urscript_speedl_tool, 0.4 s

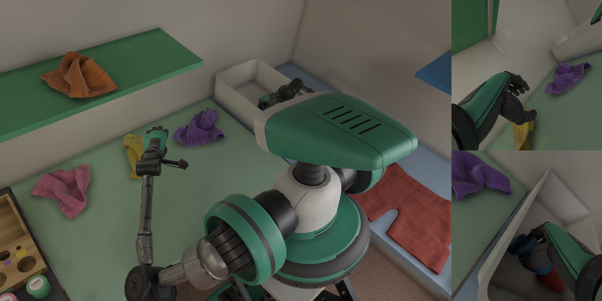R 261 959 1136, 4 100 -6, -65 7 75, 18, tips 15 30 125, 21 63 125, 4 64 125, -13 58 122, -28 60 109. L -146 888 854, 1 82 57, 1 57 -82, 49, tips 15 -15 124, 21 -79 125, 4 -80 125, -13 -80 122, -28 -82 109. Base. Camera 1015, 6 72 69, 100 -9 0

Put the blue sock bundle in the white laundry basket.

speedl(in_tool([-0.001, 0.000, 0.055, 0.00, 0.00, 0.00]), a=5) # right
rq_move(209) # right
set_thumb([0.000, 0.000, 0.000]) # right
set_index([0.000, 0.000, 0.000]) # right
set_middle([0.000, 0.000, 0.000]) # right
set_ring([0.000, 0.000, 0.000]) # right
set_little([0.000, 0.000, 0.000]) # right
speedl(in_tool([0.000, 0.000, 0.000, 0.00, 0.00, 0.00]), a=5) # left
rq_move(124) # left
set_thumb([0.000, 0.000, 0.000]) # left
set_index([0.000, 0.000, 0.000]) # left
set_middle([0.000, 0.000, 0.000]) # left
set_ring([0.000, 0.000, 0.000]) # left
set_little([0.000, 0.000, 0.000]) # left
set_base([0.000, 0.000, 0.000])
